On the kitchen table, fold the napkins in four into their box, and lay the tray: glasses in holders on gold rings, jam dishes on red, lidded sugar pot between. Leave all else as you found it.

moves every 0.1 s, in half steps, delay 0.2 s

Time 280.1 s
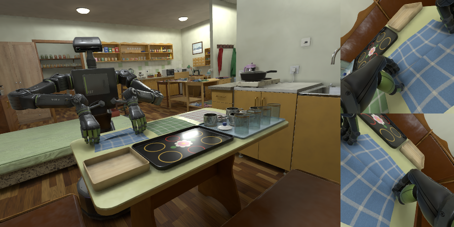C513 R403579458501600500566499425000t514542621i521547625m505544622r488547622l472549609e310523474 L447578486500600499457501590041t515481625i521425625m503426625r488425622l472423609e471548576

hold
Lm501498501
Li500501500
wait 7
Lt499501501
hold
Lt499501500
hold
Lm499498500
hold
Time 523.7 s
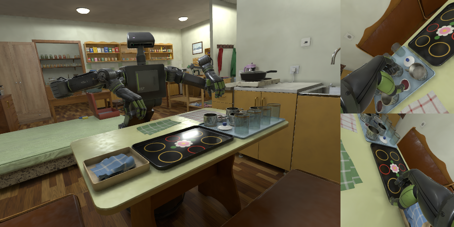C513 R459549455504600499598496483040t515519624i521575625m504575625r488575622l472577609e362514479 L561539508500600500457500590043t514482624i521424625m504424625r488423621l472421609e575534589

R525508574500466503500
R525512574500468503500t500505500i500498500m500499500e521502487
R526514575501468502500t500500501i501500500m501500500r500499500l500499500
R525512574501468502500t500504500i500498500m500499500
R526514575500468503500t500499500i500501500m500499500
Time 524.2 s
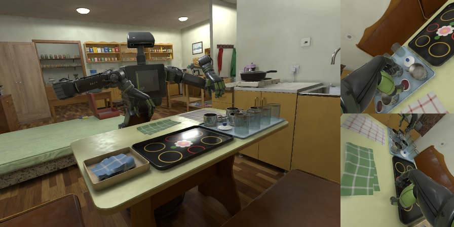C513 R465552475502600500599498514037t515521624i521573625m504574625r488575622l472576609e367515476 L561539508500600500457500590043t514482624i521424625m504424625r488423621l472421609e575533589

R526514575498468501500i500501500
R526514575498468501500t500499500i500501500m500499500r500499500
R524512572501468502500i500499500
R525514574501468502500t500501500i500499500l500499500
R523518568500472500500
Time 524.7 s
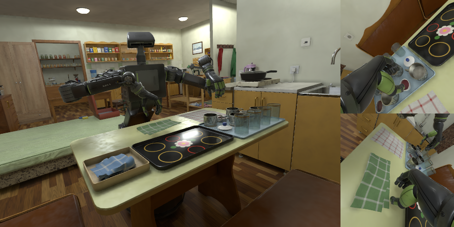C513 R471556493501600500591500540037t515521624i521573625m504573625r488574622l472576609e375518472 L561539508500600500457500590043t514482624i521424625m504424625r488423621l472421609e575534589

R522522561500474500500
R517526549500478500500e540512491
R513530539500482500500
R509528529500488500500
R504526523500492500500
